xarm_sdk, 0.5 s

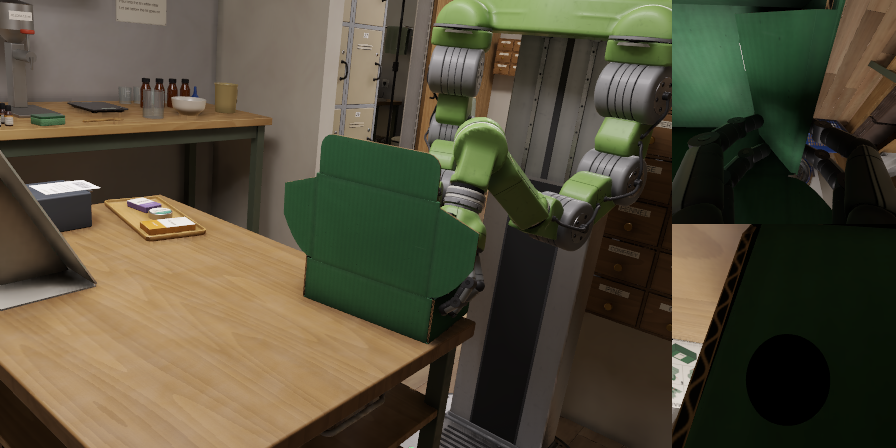R 628 -82 895, 83 -2 -56, -9 98 -17, 4, tips 19 -14 145, 18 5 145, -18 0 144, -18 -19 146. L 608 122 910, 39 6 -92, -11 99 2, 40, tips 18 25 145, 18 -31 146, -18 -24 145, -18 25 145. Base. Camera 1355 527 1277, -74 -61 -30, -65 75 9
right.set_servo_cartesian([628.5, -81.6, 894.6, -163.0, 54.2, -160.6])
right.set_gripper_position(24)
right.move_thumb(19.0, -14.3, 144.8)
right.move_index(18.4, 5.2, 145.0)
right.move_middle(-18.4, 0.4, 143.8)
right.move_ring(-18.4, -19.1, 145.6)
left.set_servo_cartesian([608.5, 122.4, 910.0, 178.7, 23.3, -174.0])
left.set_gripper_position(269)
left.move_thumb(18.3, 25.3, 145.1)
left.move_index(18.4, -30.6, 145.9)
left.move_middle(-18.4, -23.5, 144.6)
left.move_ring(-18.4, 24.7, 145.2)
base.move(0.0, 0.0, 0.0)

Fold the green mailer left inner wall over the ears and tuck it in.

right.set_servo_cartesian([628.7, -81.5, 894.1, -162.4, 54.5, -159.9])
right.set_gripper_position(0)
right.move_thumb(18.9, 3.6, 136.1)
right.move_index(18.4, -22.0, 128.0)
right.move_middle(-18.4, -21.6, 129.7)
right.move_ring(-18.4, 11.8, 129.7)
left.set_servo_cartesian([606.0, 131.4, 906.9, 167.4, 48.5, -182.7])
left.set_gripper_position(97)
left.move_thumb(18.3, 19.2, 145.1)
left.move_index(18.4, -19.0, 144.5)
left.move_middle(-18.4, -16.4, 144.5)
left.move_ring(-18.4, 17.3, 144.6)
base.move(-0.1, 0.0, 0.0)
